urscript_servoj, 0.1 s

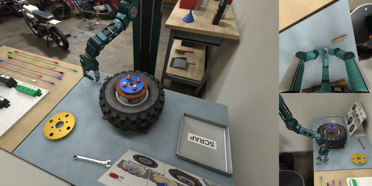R joints 26 19 58 -30 -47 -130, 464 -235 33, 0 0 -100, -48 88 0, 20, tips 0 -18 152, 16 9 152, -15 9 152. Torso joints 835. Base. Camera 995 174 615, -63 -13 -77, -22 98 1
servoj([0.4612, 0.3275, 1.0157, -0.5276, -0.8165, -2.2664])
rq_move(221)
set_thumb([0.000, -0.018, 0.152])
set_index([0.016, 0.009, 0.152])
set_middle([-0.015, 0.009, 0.152])
set_torso([0.835])
set_base([0.000, 0.000, 0.0000])

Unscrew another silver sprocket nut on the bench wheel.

servoj([0.4611, 0.2931, 1.2093, -0.4642, -0.9581, -2.3656])
rq_move(214)
set_thumb([0.000, -0.020, 0.152])
set_index([0.018, 0.010, 0.152])
set_middle([-0.018, 0.011, 0.152])
